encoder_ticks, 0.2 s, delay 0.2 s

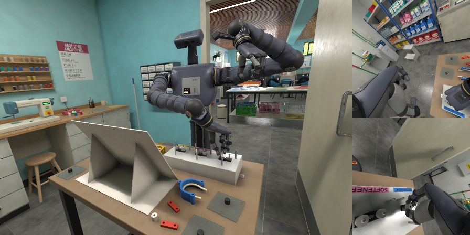R joints 76 -14 -85 46 108 -66 -83, 498 230 98, 16 13 -98, -65 76 0, 10, tips 15 34 124, 24 58 126, 6 59 125, -10 43 56, -22 42 51. L joints 108 63 -74 116 73 -110 78, 482 325 385, 0 -1 -100, -83 -56 0, 29, tips 16 -16 107, 16 -77 108, 6 -44 74, -10 -40 66, -21 -39 59. Torso joints 751. Base. Camera 1143 305 415, -90 -37 -25, -36 93 -7
2910,1886,1082,2574,3274,1296,1109,10,15,34,124,24,58,126,6,59,125,-10,43,56,-22,42,51,3274,2769,1203,3372,2878,793,2932,29,16,-16,107,16,-77,108,6,-44,74,-10,-40,66,-21,-39,59,751,0,0,2048

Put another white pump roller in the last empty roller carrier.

2894,1880,1080,2558,3267,1301,1094,0,15,41,122,23,54,124,6,56,124,-10,43,56,-22,42,51,3273,2769,1203,3372,2877,793,2932,29,17,-16,107,16,-77,107,6,-44,74,-10,-41,65,-21,-39,59,751,0,0,2048
